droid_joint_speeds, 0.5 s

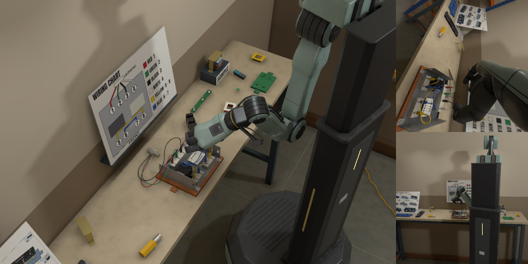R joints -96 4 139 -40 -103 -22, 193 404 180, 60 -9 -79, 17 99 1, 38, tips 19 17 139, 20 96 140, 8 53 90, -13 49 80. Torso joints 660. Base. Camera -658 1197 1472, 50 -47 -73, -68 -74 0

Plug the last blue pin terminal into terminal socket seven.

done
